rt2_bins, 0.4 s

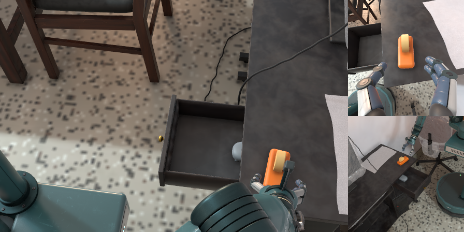R 461 300 195, 9 71 -70, 99 -13 0, 74, tips 0 -45 122, 10 44 123, -10 44 123. Camera 314 -127 1138, -10 51 -85, 99 14 -3

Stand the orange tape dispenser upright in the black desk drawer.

0 132 165 92 128 128 128 131 128 133 128 128 122 128 128 123 128
